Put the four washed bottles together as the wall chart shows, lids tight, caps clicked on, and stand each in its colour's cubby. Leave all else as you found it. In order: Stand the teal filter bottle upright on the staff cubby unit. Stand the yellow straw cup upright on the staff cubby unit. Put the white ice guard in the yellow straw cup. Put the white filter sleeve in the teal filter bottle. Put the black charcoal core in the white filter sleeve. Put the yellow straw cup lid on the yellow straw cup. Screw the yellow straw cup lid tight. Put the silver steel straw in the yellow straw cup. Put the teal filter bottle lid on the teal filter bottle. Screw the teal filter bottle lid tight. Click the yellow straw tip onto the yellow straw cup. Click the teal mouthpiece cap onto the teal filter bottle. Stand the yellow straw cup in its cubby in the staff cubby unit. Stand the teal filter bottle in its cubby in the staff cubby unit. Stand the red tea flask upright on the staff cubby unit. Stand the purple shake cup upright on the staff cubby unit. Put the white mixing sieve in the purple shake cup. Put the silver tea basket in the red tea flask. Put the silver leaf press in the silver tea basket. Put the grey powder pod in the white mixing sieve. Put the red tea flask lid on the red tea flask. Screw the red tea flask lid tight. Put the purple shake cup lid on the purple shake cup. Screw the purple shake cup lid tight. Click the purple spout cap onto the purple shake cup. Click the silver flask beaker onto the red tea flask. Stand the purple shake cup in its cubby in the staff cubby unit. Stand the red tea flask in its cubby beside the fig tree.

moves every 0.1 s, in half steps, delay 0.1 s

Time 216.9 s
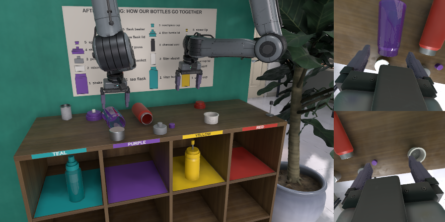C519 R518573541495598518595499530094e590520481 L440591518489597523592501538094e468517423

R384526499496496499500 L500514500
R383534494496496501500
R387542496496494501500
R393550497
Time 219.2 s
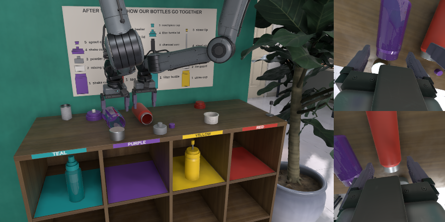C519 R472595540495599513593500536085e552522492 L440593518489597524592500540094e470516423

R491520525498502501500
R489532526
R492542521
R497548512
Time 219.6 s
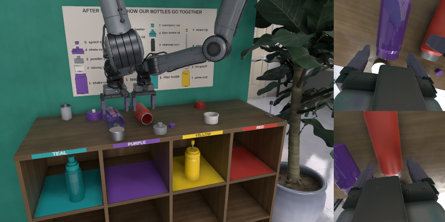C519 R470602545495599512594500535085e546521495 L440593518489597524592500540094e470516423

R499546502
R501534498
R500520500500500500460e500498508
R499508502500500500460
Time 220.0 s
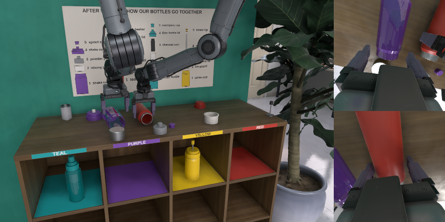C519 R470610546495599512594500535085e543520496 L440593518489597524592500540094e470516423

R501500502502500501460
R501500498500500500460
R501500498500500500490
R500500500500500500490
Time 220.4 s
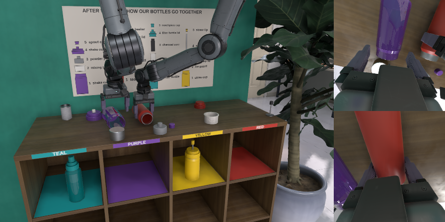C519 R470610546495599513594500535070e544520496 L440593518489597524592500540094e470516423

R500490500500500500490
R500462500500502500500
R503432503503514505500
R511416511511544520500
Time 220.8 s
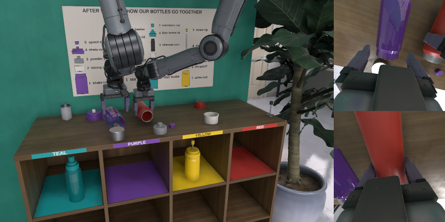C519 R470602546494599514595501531070e548521495 L440593518489597524592500540094e470516423

R517416513516572531500
R516424509514582539500
R511434505514582547500
R512442503512580553500
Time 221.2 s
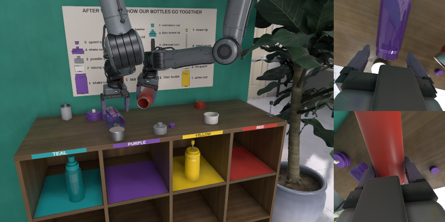C519 R473585548478592532592530475070e558523482 L440593518490597524592500540094e470516423

R513452499509576557500e514492398
R514460502506572562500e511482393
R519470507503568565500e511476395
R522480512499562570500e511472410
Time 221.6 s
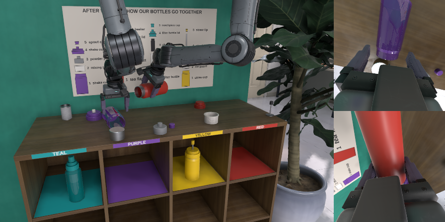C519 R477576549462577551543564436070e561520459 L440593518490597524592500540094e470516423

R524488517496556576500e513476431
R529496523493552579500e513482454 L499500502
R535506531490546582500
R537516539487538586500
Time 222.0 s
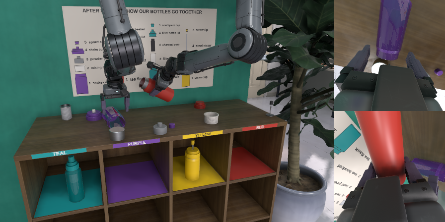C519 R483575554447553566474564428070e563516449 L440593518489597524592500540094e470516423

R537526546484532587500
R537534552480526586500
R535538551480520580500
R528536547482512566500
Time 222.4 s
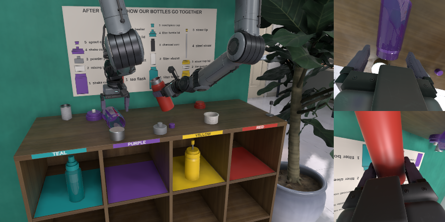C519 R491582565436524573430521431070e563520459 L440593518489597524592500540094e470516423

R519530536484506550500
R511516522491504525500
hold
R499500498500500500500
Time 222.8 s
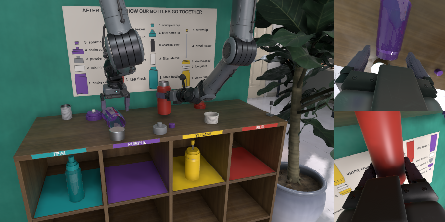C519 R494586570434514573426500433070e562522468 L440593518489597524592500540094e470516423

hold
hold
L495508511
R500500500 L489518524500498500500
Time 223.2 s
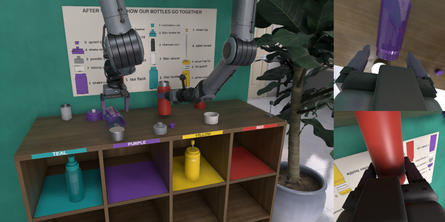C519 R494586570434514573426500433070e562522468 L439594519489597524591500540094e470517424

R499502502 L490532528
R500506500 L490542522
R498510499502500501500 L495548511e490508522
R498512499 L499546504e480508511
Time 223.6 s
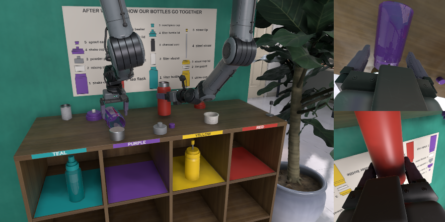C519 R494587570434514574426500433070e562522469 L438603524489597524591500541094e469519431

R498510499 L500534500500500500500e486506506
R500506500502500501524e492500506 L500522500500500500460
Re491500504 L500512500500500500460
L500504500500500500460
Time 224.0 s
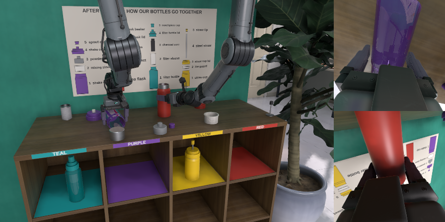C519 R494589570434513574426500433070e561523471 L438609524489597523591500541090e467520432

L500500500500500500460
L500498500500500500490
L500498500500500500490
R503502497 L500494500500502500490
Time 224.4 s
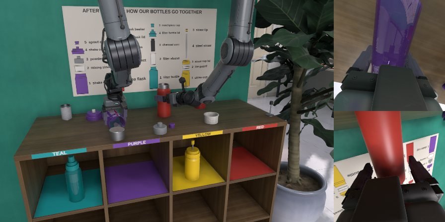C519 R494589570434513574426500433094e561523471 L437608524489597523591500541080e467520432

R512500487 L499468502
R524496473 L501440504501510502500
R539494457499500496500 L509434511508540508500
R552494446502500486500 L515440521516572519500
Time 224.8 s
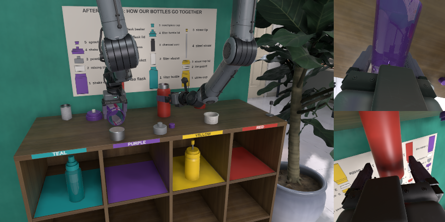C519 R499588564434514574426501433094e564521464 L438598525490596527596502528080e464519427

R563500447510498457500 L515448521522586527500
R569504455517494430500 L514452518524588532500
R566498464519488418500 L515456514525586536500
R559490473519482416500e549468443 L513458512526582542500
